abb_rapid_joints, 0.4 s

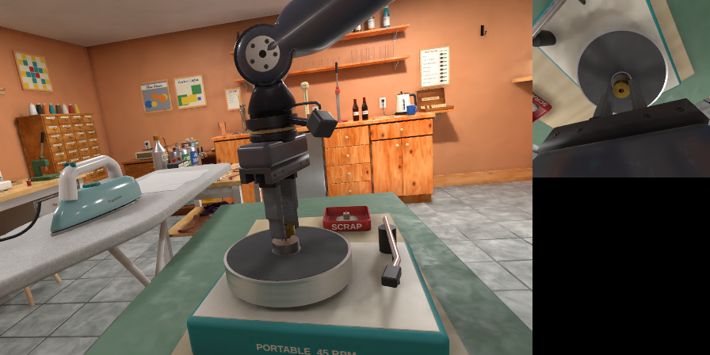R joints -28 53 65 0 63 30, 551 257 148, -1 0 -100, 4 100 0, 28. Torso joints 538. Base. Camera 351 627 303, 50 -84 -20, -86 -49 -12
MoveAbsJ [-27.6,53.2,64.8,0.1,62.6,30.0], vmax, fine, tool0;
g_MoveTo 28.3;
Set_torso [538.3];
Set_base [0.0,0.0,0.0];

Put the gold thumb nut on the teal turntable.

MoveAbsJ [-27.6,53.2,64.8,-0.2,62.2,81.2], vmax, fine, tool0;
g_MoveTo 0.3;
Set_base [0.2,0.0,0.0];
